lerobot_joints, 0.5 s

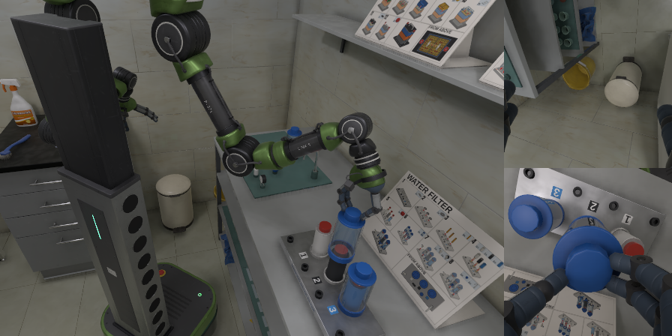R joints 83 23 101 -18 -90 -160, 110 -763 318, -3 4 -100, 34 94 3, 34, tips 0 -26 145, 12 27 146, -12 23 146. L joints 6 -32 144 -23 -109 -64, 300 254 237, 41 -17 -90, -51 78 -37, 126, tips 0 75 145, 12 -74 147, -12 -74 147. Torso joints 828. Base. Camera -602 -806 883, 74 38 -56, 48 -88 4
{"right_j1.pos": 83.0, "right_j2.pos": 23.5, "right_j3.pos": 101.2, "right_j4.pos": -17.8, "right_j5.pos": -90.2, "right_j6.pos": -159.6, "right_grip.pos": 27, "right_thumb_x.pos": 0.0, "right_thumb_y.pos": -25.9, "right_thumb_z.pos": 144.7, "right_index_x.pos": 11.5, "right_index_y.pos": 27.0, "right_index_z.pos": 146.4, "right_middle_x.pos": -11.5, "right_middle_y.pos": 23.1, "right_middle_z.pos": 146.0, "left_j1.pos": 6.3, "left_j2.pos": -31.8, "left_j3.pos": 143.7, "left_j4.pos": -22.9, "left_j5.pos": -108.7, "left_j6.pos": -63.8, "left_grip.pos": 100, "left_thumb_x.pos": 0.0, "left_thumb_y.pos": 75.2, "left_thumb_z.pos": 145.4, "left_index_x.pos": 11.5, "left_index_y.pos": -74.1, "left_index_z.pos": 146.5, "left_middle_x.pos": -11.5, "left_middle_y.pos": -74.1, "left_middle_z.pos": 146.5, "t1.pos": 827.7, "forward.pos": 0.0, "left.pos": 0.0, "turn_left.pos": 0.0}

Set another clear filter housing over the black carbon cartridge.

{"right_j1.pos": 84.0, "right_j2.pos": 17.7, "right_j3.pos": 95.2, "right_j4.pos": -11.9, "right_j5.pos": -76.2, "right_j6.pos": -165.6, "right_grip.pos": 15, "right_thumb_x.pos": 0.0, "right_thumb_y.pos": -8.8, "right_thumb_z.pos": 138.6, "right_index_x.pos": 11.5, "right_index_y.pos": 9.0, "right_index_z.pos": 140.4, "right_middle_x.pos": -11.5, "right_middle_y.pos": 13.1, "right_middle_z.pos": 143.0, "left_j1.pos": 6.3, "left_j2.pos": -31.9, "left_j3.pos": 143.7, "left_j4.pos": -22.9, "left_j5.pos": -108.7, "left_j6.pos": -63.7, "left_grip.pos": 100, "left_thumb_x.pos": 0.0, "left_thumb_y.pos": 75.2, "left_thumb_z.pos": 145.4, "left_index_x.pos": 11.5, "left_index_y.pos": -74.1, "left_index_z.pos": 146.5, "left_middle_x.pos": -11.5, "left_middle_y.pos": -74.1, "left_middle_z.pos": 146.5, "t1.pos": 827.8, "forward.pos": -0.1, "left.pos": 0.0, "turn_left.pos": 0.0}
